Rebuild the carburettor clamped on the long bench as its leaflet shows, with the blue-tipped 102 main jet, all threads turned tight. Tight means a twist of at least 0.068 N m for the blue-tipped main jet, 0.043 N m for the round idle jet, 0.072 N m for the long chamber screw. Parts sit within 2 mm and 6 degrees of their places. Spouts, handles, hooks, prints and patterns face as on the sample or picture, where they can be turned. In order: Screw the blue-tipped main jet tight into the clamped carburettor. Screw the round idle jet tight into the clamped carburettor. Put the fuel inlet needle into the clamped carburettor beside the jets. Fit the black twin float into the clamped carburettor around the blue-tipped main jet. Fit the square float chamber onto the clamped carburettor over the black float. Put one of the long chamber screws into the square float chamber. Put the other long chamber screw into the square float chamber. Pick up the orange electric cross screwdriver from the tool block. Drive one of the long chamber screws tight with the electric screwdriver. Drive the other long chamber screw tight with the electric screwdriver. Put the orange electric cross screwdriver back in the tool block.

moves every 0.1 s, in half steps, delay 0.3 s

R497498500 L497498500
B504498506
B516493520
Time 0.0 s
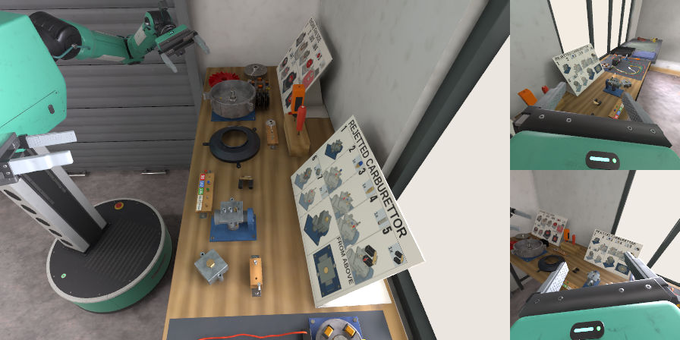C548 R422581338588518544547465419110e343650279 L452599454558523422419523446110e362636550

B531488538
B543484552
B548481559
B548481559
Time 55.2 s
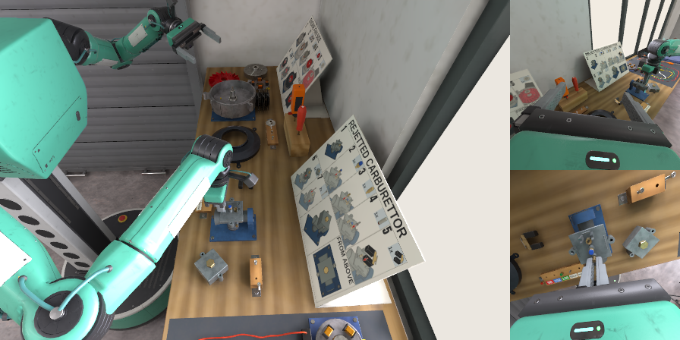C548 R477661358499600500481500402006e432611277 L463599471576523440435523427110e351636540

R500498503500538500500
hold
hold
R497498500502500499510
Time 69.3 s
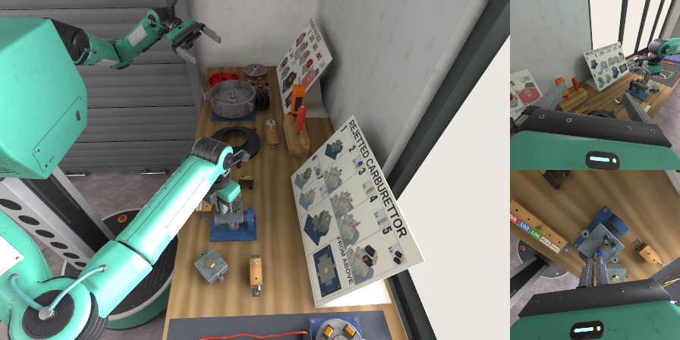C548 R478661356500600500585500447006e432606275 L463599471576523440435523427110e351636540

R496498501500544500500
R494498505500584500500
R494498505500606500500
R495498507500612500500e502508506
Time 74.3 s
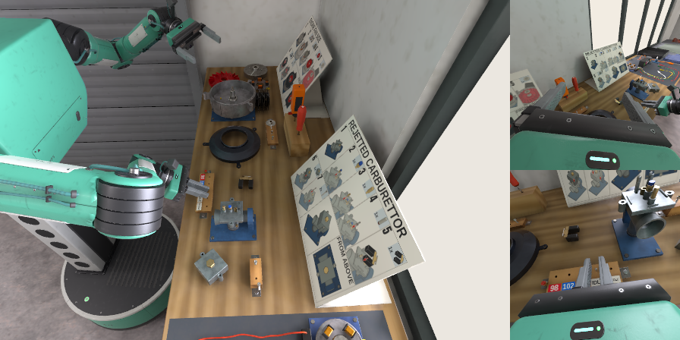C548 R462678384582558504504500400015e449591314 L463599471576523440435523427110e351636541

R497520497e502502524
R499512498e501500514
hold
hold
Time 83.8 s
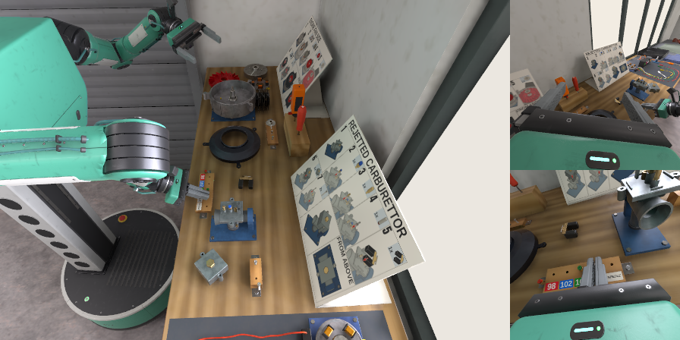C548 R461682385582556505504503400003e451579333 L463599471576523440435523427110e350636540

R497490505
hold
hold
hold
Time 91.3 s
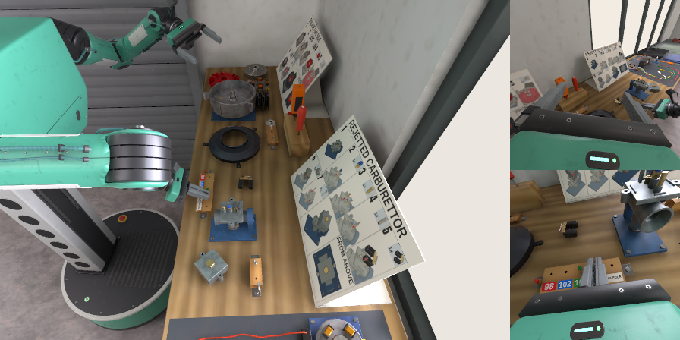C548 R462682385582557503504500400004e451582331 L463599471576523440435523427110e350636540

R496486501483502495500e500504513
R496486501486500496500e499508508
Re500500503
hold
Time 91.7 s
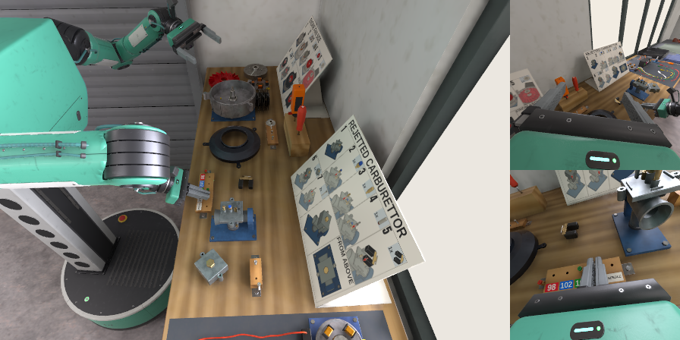C548 R462682385582557505504504400004e451580331 L463599471576523440435523427110e350636540

hold
R496488501489500496500
R495488504481500495500
R496488501
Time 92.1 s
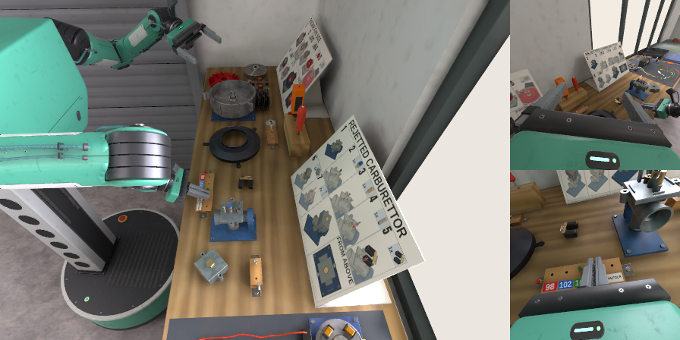C548 R462682385582557503504500400004e451581331 L463599471576523440435523427110e350636540

R496488498505500496500
R492496493520500499500e502514455
R495504491527500502500e502518442
R497504493524500501500e501494479
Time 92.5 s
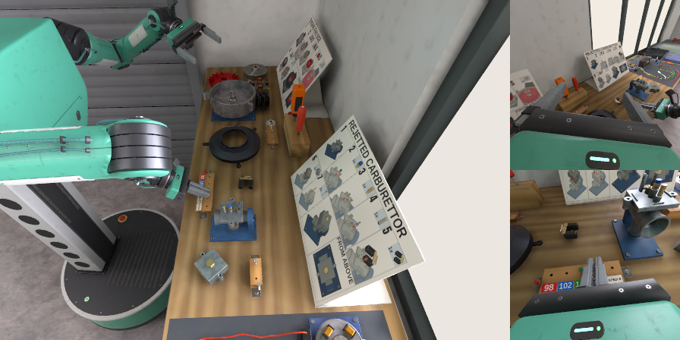C548 R462680386584555498504491400004e451581335 L463599471576523440435523427110e350636540

R496500495514500502500e500474516
R497498503496500501500e500482523
R498496504482500499500e500506513
R498498501484500500500
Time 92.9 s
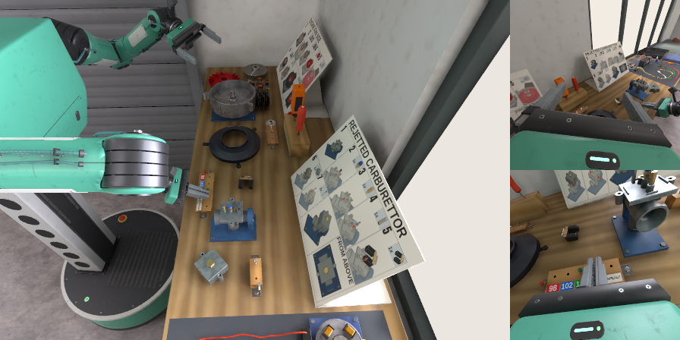C548 R461681384583555507503508400004e451582328 L463599470576523440435523427110e350636540

hold
hold
hold
R497496490500500500504e499508483
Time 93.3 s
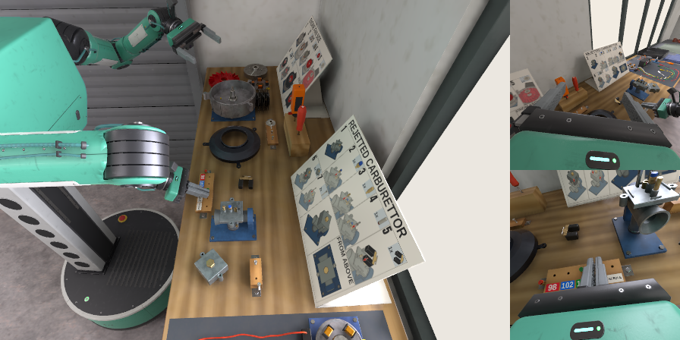C548 R461681385583555503503500400004e451581331 L463599471576523440435523427110e350636540

R498496481e499512467
R499496470e498514456
R501496466e497506461
R499500470e499490486
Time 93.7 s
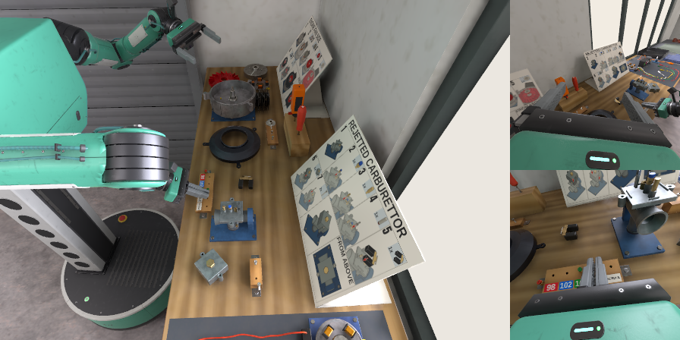C548 R461681384583555503503500400004e451581330 L463599471576523440435523427110e351636540

R498500478e499482508
R498500488
hold
hold
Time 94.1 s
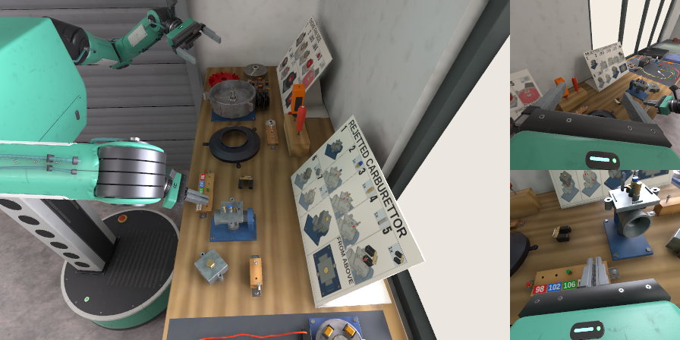C548 R462680378583555503504500400004e451582323 L463599471576523440435523427110e350635540

hold
R497502497
R497504497
R499506498e500502510
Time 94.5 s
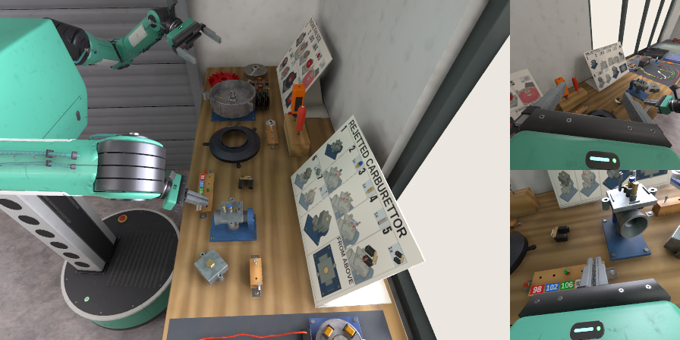C548 R462681377583555503504500400004e450580324 L463599471576523440435523427110e351636540

R499506498e501496514
R499508498e501498514
R499510498e502500512
hold
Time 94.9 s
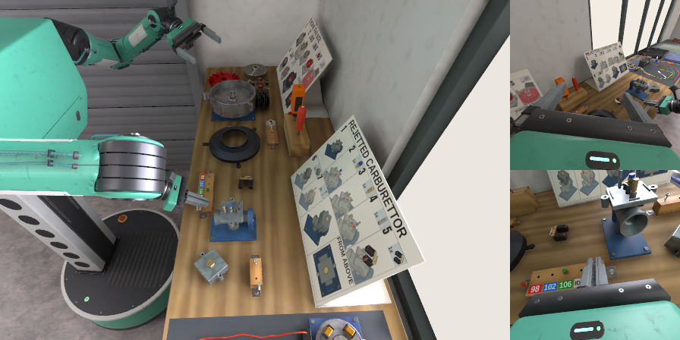C548 R462682377583555503504500400004e451581325 L463599471576523440435523427110e351636540

hold
hold
hold
R497498497499500498510
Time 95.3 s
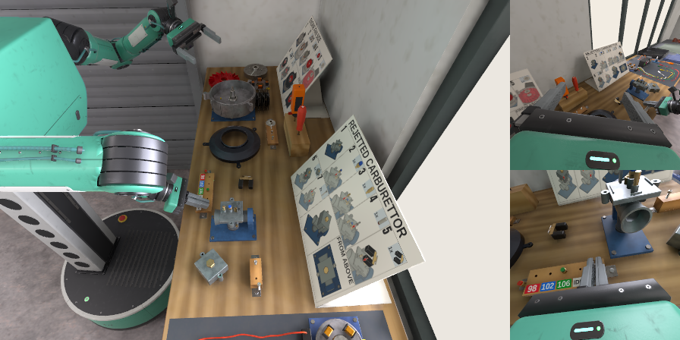C548 R462684377583555503504500400004e451581327 L463599471576523440435523427110e350636540

R497498497500500500509
hold
R499498498
hold
hold
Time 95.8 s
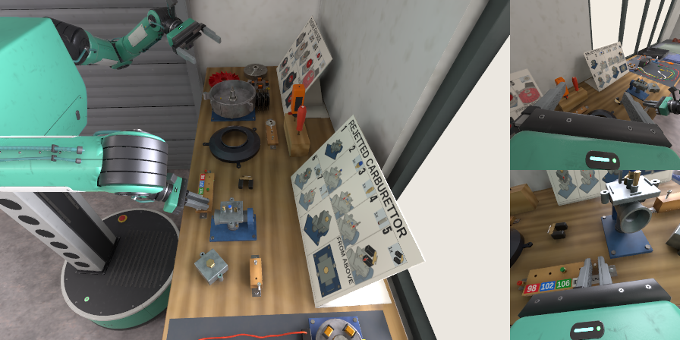C548 R462684377583555503504500400013e451581327 L463599471576523440435523427110e350636540

R497498500
R496496498
R496494498
hold
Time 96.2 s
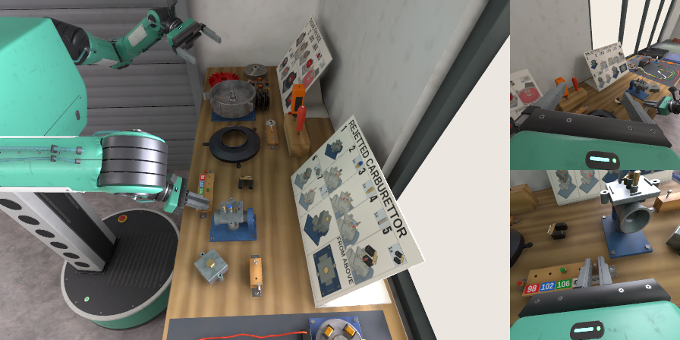C548 R462684377583555503504500400013e451581327 L463599471576523440435523427110e350636540

hold
hold
hold
hold
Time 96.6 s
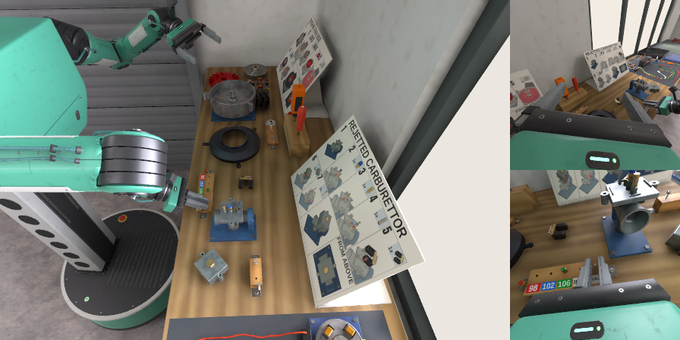C548 R461683377583555503504500400013e451580327 L463599471576523440435523427110e350636540

hold
hold
hold
R497500500
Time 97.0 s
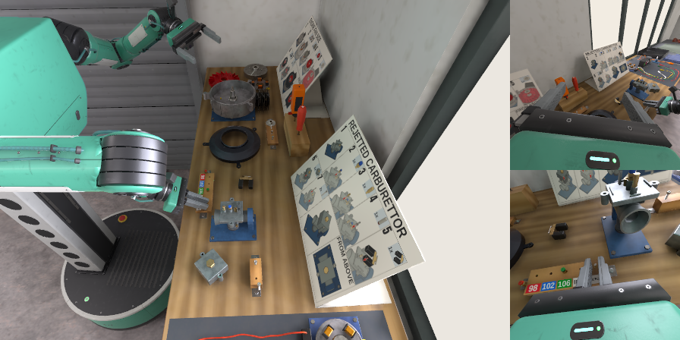C548 R462683377583555503504500400013e451580327 L463599471576523440435523427110e350636540

R497500500500500500495
hold
R497498500502500499497
hold
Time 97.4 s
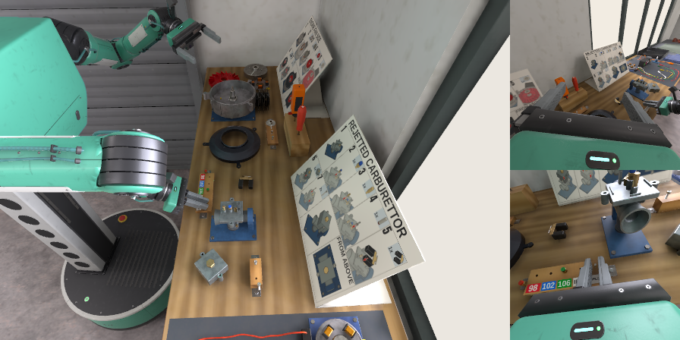C548 R461683377583555503504500400013e451581327 L463599471576523440435523427110e350636540

R499498498500500500500
hold
hold
R497498497500500500504
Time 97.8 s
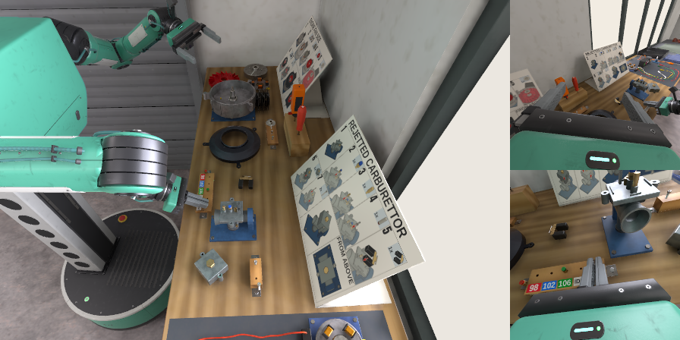C548 R461683377583555503504500400004e451581327 L463599471576523440435523427110e350636540

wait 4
R497494500
R497486500
R497478500
R499468498e497488480
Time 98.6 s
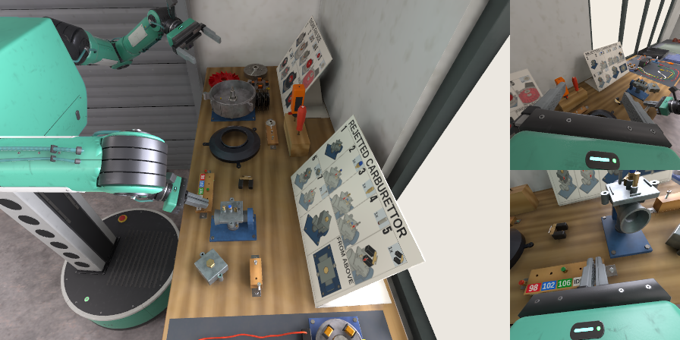C548 R461683377583555503504500400004e451581327 L463599471576523440435523427110e350636540

R499448498e494490448
R500426497e491480428
R507406492
R514398486
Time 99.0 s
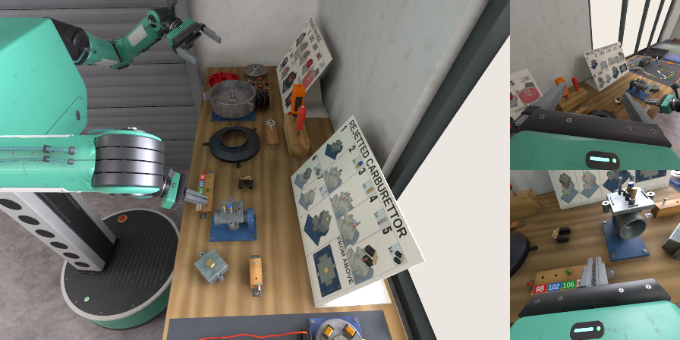C548 R461679377583555503504500400004e450578325 L463599471576523440435523427110e350636540

R530404476e473410447
R546420465e466416442
R564448451e464444429
R575476443e466498407
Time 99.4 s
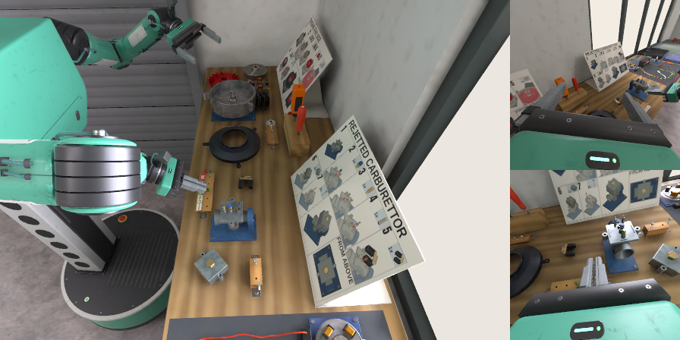C548 R464658375583555503504500400004e448568311 L463599471576523440435523427110e350636540

R573496441e469540394
R567506446e472554407
R546512461e481548441
R525512480e490534465
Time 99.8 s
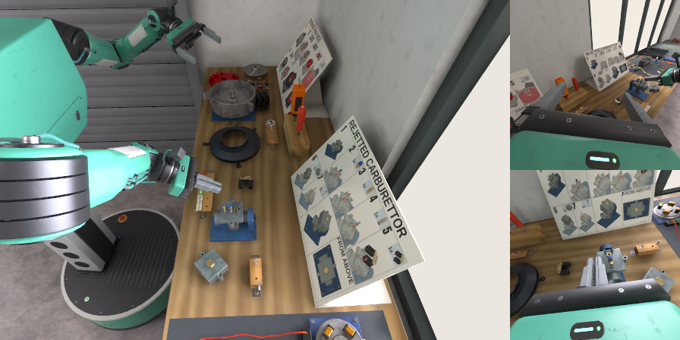C548 R478649365583556503503500400004e440557295 L463599471576523440435523427110e351636540

R508506494
R500502497
hold
hold
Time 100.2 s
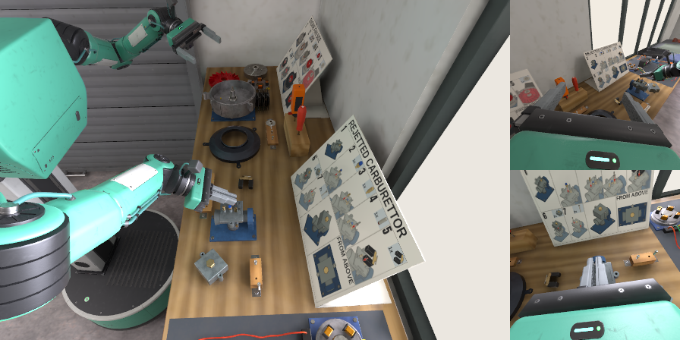C548 R488652358583555503504500400004e436567281 L463599471576523440435523427110e350636540

R499508498
R502516499
R502518499e506512508
R499516498e507502512
R499512498e510482522
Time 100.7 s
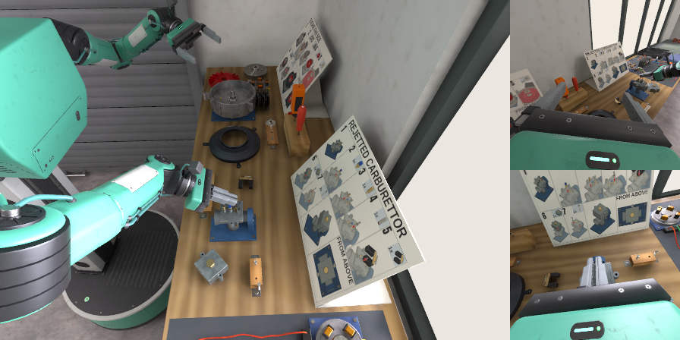C548 R488652358583555503504500400004e436568281 L463599471576523440435523427110e350636540

R499508498e512472534
R497508500e513468538
R496508498e510470535
Re506480523
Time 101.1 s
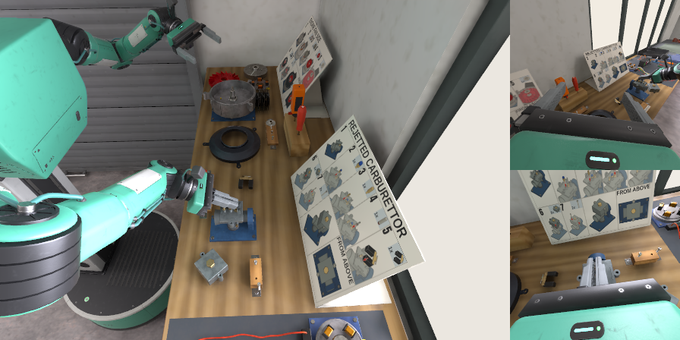C548 R488656358583555503504500400004e438568283 L463599471576523440435523427110e350636540

hold
hold
hold
hold
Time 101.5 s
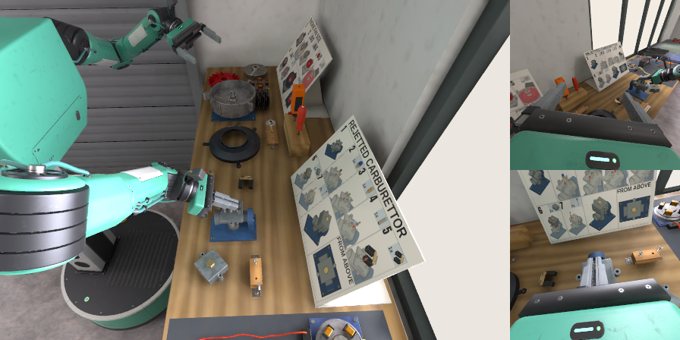C548 R488658358583555503504500400004e440562290 L463599471576523440435523427110e350636540

R499500498500500500510
R499500498500500500506
hold
hold
hold
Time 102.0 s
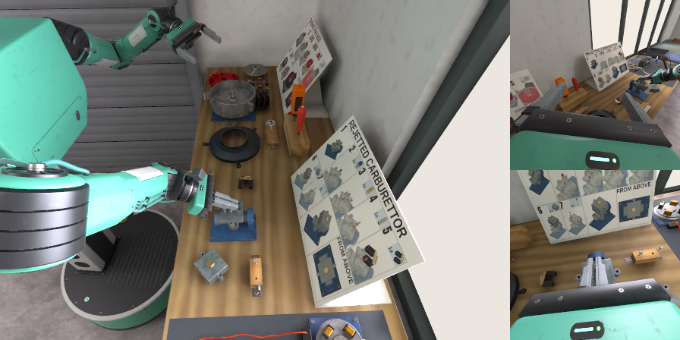C548 R488658358583555503504500400012e440562290 L463599471576523440435523427110e350636540

hold
hold
hold
hold
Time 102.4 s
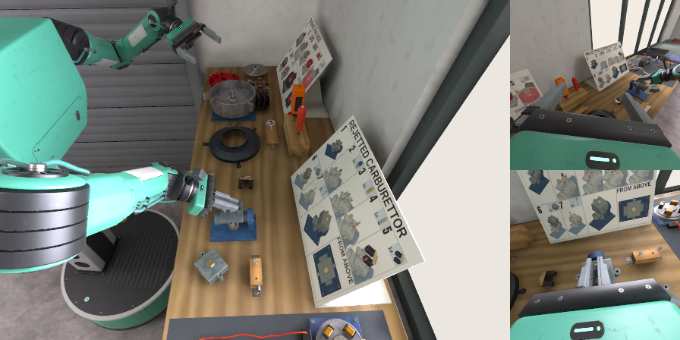C548 R488658358583555503504500400010e440562290 L463599471576523440435523427110e350636540

hold
R499486498 L500506490503502503500
R497474497502500499504e489498480 L505516481505504506496
R493466488503498503500e476500455 L510532464510510512500
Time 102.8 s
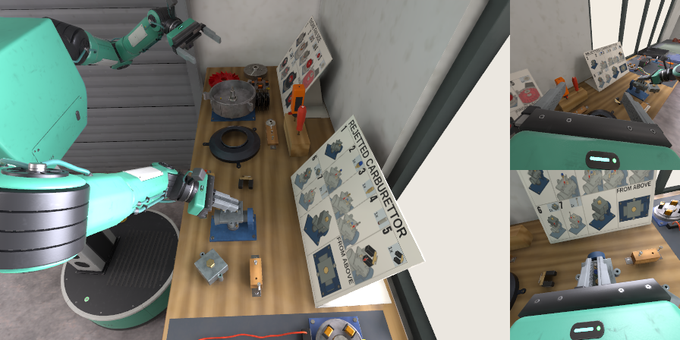C548 R488658358583555503504500400010e440562290 L463599471576523440435523427110e350636540

R487464474503496507500e462500430 L516546449514514517496
R481460457506494513500e442502405 L518554439516516520500
R474458442507492518505e420510385 L518556439518516522496
R474462442505492516500e419512396 L513548449517514517500
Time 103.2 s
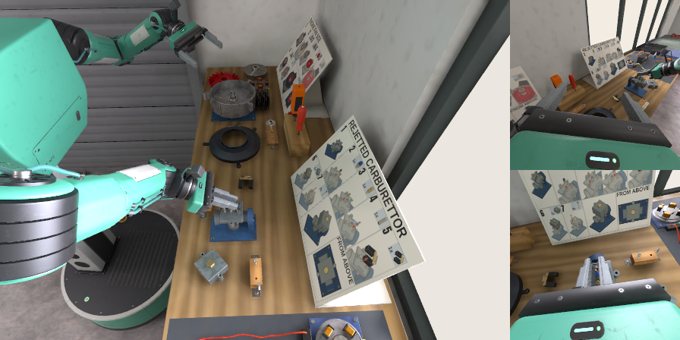C548 R488654358583556503504500400014e437561285 L464603467573529438432522430106e354631543

R477472452506492513500e430512423 L510538464514510514500e558436512
R481476461504494512500e440510441 L507532474512508511500e554516487
R483476463503496510500e443508448 L509530472510508510500e556570471
R478474454504494515504e430512441 L510536464513510513496e569590458
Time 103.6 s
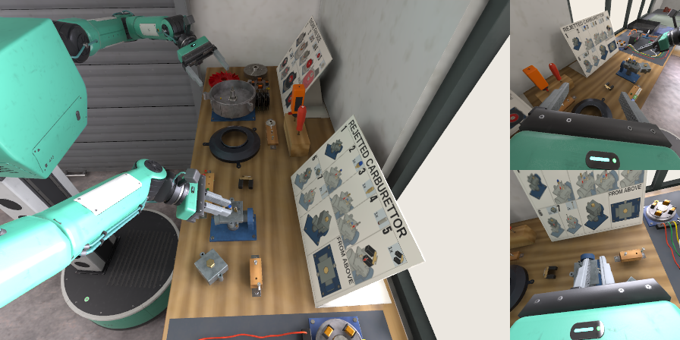C548 R483646347576565510509505400019e422562264 L469615455560547435422519441098e367608551

R470464434505492519500e402520430 L516550449518514516500e589586444
R464458416508490522505e386518428 L518560437522518518496e604576435
R460454412509488524500 L519562434525518518500
R460454414507488525504 L518564437528518519496
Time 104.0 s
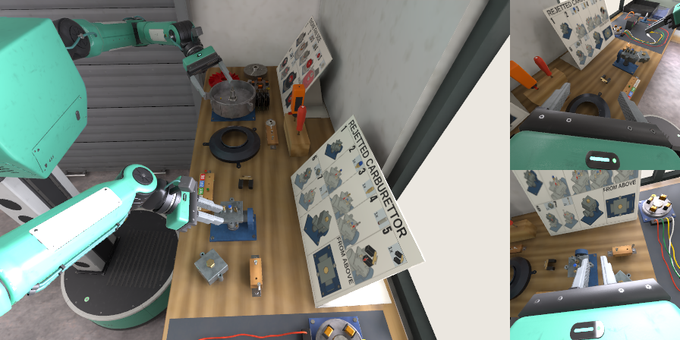C548 R480641338569571515513508401023e409565251 L471623450551558436417517447094e379617547

R459452417506488526500 L519564441528518516500
R461454416506488526504 L521564442528518516496
R461454416504488525500 L522564444528518516500
R460456419504490525503 L521564442528518513496
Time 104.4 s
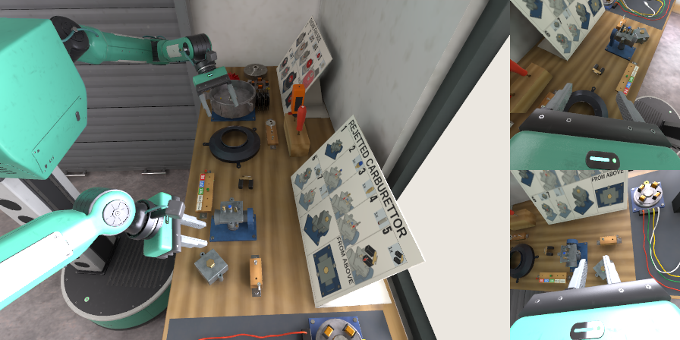C548 R472631320554581523518516403032e384567237 L476636436534575443408513462086e401631533

R464458429503490523500 L521562442530516512500
R469466443502492519500 L522560444529516510496
R479478461500494513500 L523562446530518509500
R488488479499496508500 L521562447530518509496
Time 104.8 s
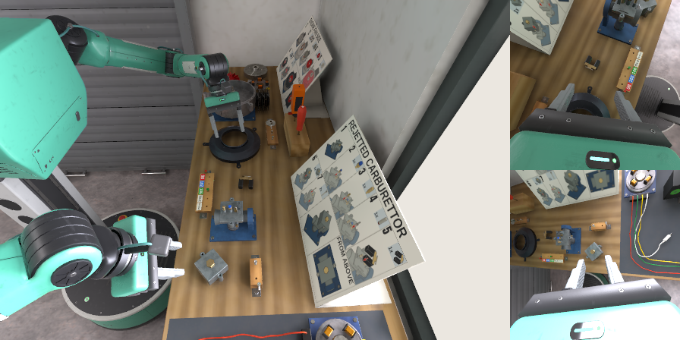C548 R464622302537588531522524405039e367572232 L481651424518588456403508477078e418635517

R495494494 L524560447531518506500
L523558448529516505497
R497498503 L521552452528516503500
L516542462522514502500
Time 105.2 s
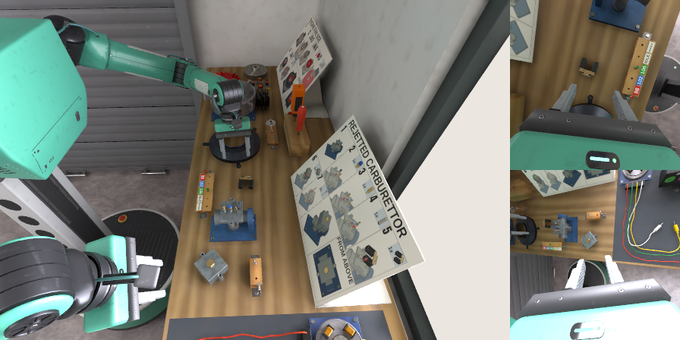C548 R460617292526590534524528407039e363574231 L487665412506597476400504491070e432636499

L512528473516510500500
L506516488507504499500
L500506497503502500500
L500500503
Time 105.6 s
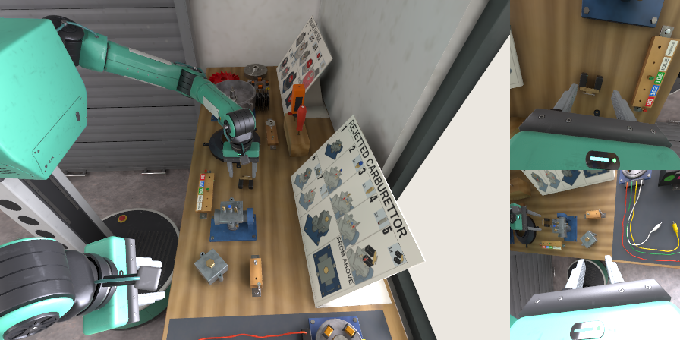C548 R460616292526591533524527407039e363574231 L492676401500600496400500504067e441634481

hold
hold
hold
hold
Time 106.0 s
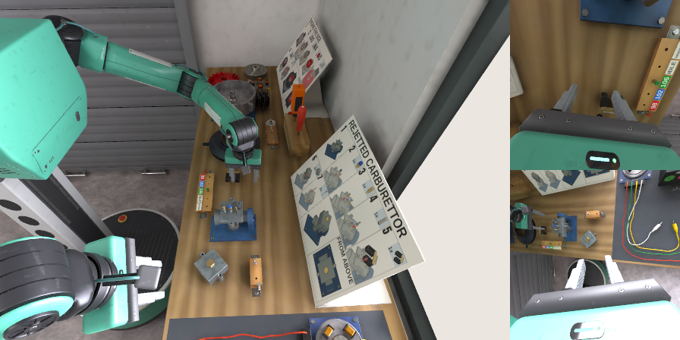C548 R460616292526591533524527407039e363574231 L493678400500600500400500506067e443633477

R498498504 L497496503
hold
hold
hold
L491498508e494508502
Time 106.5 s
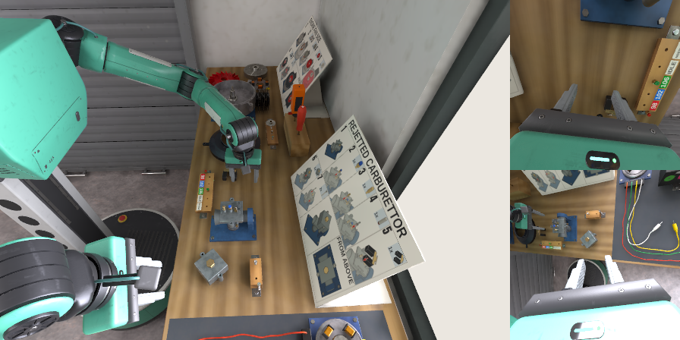C548 R460616292525591533524527407039e363574231 L493678400500600500400500506067e443633477

L480498513
L466500525
R498496504 L454498532
L448498534
L448498534
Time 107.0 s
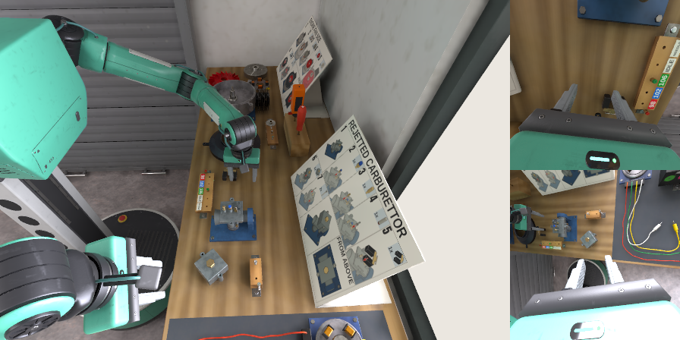C548 R460617292525591533524527407039e363574231 L491678401500600500400500506067e441635479

L462498526
L475500517
L488500507
L495498504
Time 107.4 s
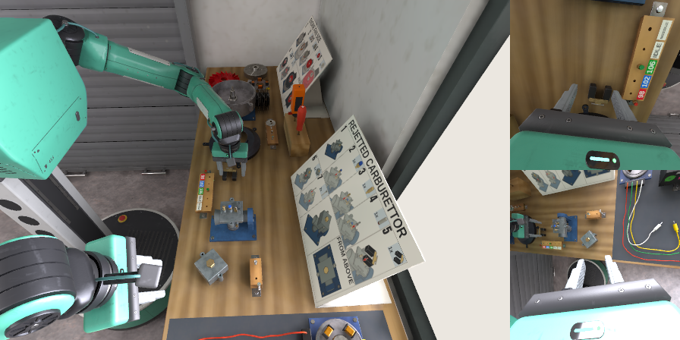C548 R460616292525591533524527407039e363574231 L481678407500600500400500506067e437637488

hold
R497498503
L500500503
L502508506500498500500
L506518508
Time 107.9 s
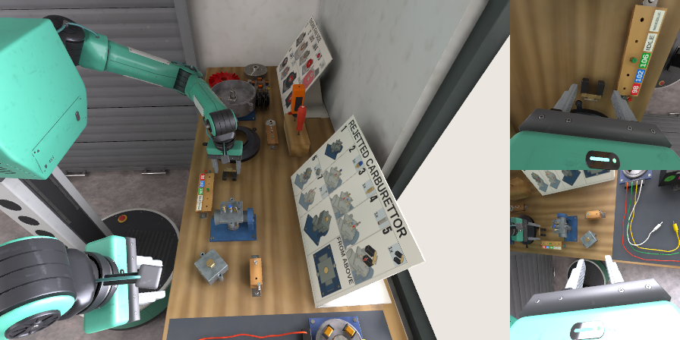C548 R460616292525591533524527407039e363574231 L478678409500600500400500506067e435637491

L505526506
L501530504
L498528504
L497522503
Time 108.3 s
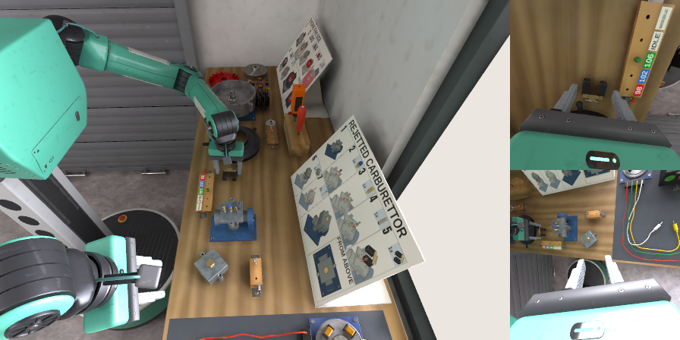C548 R460616292526591533524527407039e363574231 L479681410500600500400500505067e435638491

L498512501
hold
hold
L498498501499500498497
